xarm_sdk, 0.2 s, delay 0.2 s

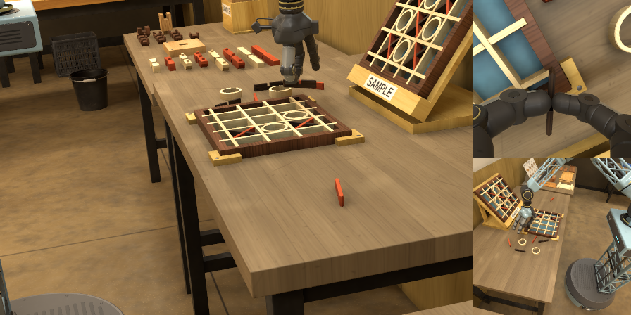R 771 -75 73, 2 10 -99, 58 81 9, 0, tips 0 -13 158, 30 109 169, 0 10 160, -30 108 169. Camera 141 -1736 508, 25 91 -34, 95 -30 -9
arm.set_servo_cartesian([770.6, -75.3, 72.6, 174.7, -2.2, 144.3])
arm.set_gripper_position(0)
arm.move_thumb(0.0, -13.4, 158.3)
arm.move_index(30.3, 109.1, 168.9)
arm.move_middle(0.0, 9.6, 160.2)
arm.move_ring(-30.3, 107.7, 169.0)

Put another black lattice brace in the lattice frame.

arm.set_servo_cartesian([713.4, -134.4, 59.7, 174.8, -4.0, 131.9])
arm.move_thumb(0.0, -10.2, 156.5)
arm.move_index(30.3, 108.5, 169.3)
arm.move_middle(0.0, 4.8, 157.5)
arm.move_ring(-30.3, 107.7, 168.9)
